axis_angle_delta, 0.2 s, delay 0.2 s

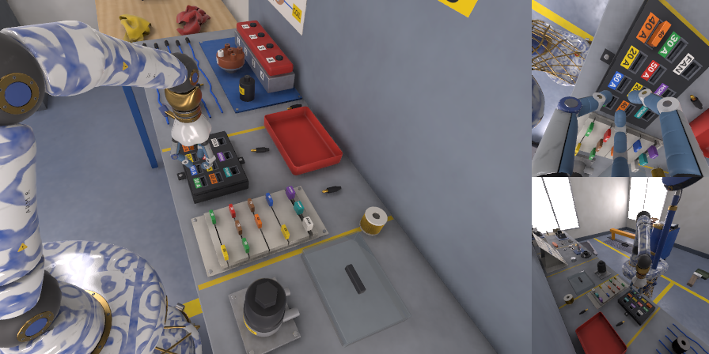R 316 358 88, 2 1 -100, 97 25 2, 28, tips 0 -22 147, 19 11 146, -19 11 146. Camera 384 -188 677, 13 62 -77, 99 -14 5

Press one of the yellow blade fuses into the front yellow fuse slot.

position: 2.1 -9.6 0.0; rotation: -0.95 0.28 -0.10 0.4; thumb: 0.0 0.0 0.0; index: 0.0 0.0 0.0; middle: 0.1 0.0 0.0
